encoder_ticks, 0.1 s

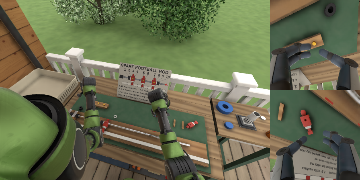R joints -39 32 74 -36 -94 -103, 583 114 111, 2 10 -99, -73 68 6, 42, tips 0 -30 145, 12 29 147, -12 29 147. L joints 43 21 86 -22 -74 -146, 470 635 79, 0 0 -100, 23 97 0, 18, tips 0 18 130, 12 -17 130, -12 -17 130. Torso joints 630. Base. Head 29 47. Camera 102 39 837, 60 33 -73, 48 -88 0
1606,2417,2890,1641,973,873,42,0,-30,145,12,29,147,-12,29,147,2534,2287,3032,1797,1207,384,18,0,18,130,12,-17,130,-12,-17,130,630,0,0,2048,2372,2582

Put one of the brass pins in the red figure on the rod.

1600,2490,2715,1593,1015,755,42,0,-30,145,12,30,147,-12,29,147,2535,2286,3034,1798,1207,385,18,0,18,130,12,-17,130,-12,-17,130,630,0,0,2048,2372,2582
